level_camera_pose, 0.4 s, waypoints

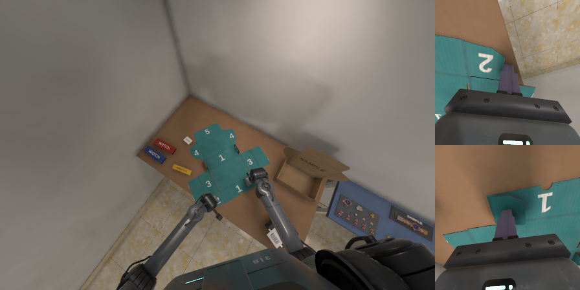R 201 941 124, 0 100 0, -89 0 -46, 0. L -46 957 -3, -1 100 0, -89 -1 -46, 0. Base. Camera 969, 0 93 36, 100 0 0
R550735281500600500411500454000 L489739249499600500411499454000 B500500500

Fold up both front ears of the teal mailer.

R550739281500600500411500454000 L491736250500600500411500454000
